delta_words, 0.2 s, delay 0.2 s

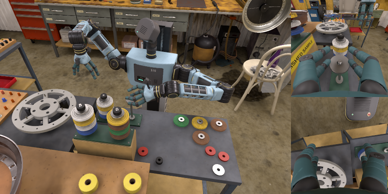R -342 625 898, 0 100 0, 96 0 -29, 112, tips 19 -66 131, 19 66 131, -19 66 131, -19 -66 131. L -76 644 720, -94 31 11, 11 0 99, 42, tips 19 29 131, 19 -29 131, -19 -31 131, -19 31 131. Base. Camera 1610, 0 67 74, 100 -1 0

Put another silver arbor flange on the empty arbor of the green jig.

R right 0 L down 72 tipaway 0 open 1t500500500i500500500m500520495r500480495 B500500500
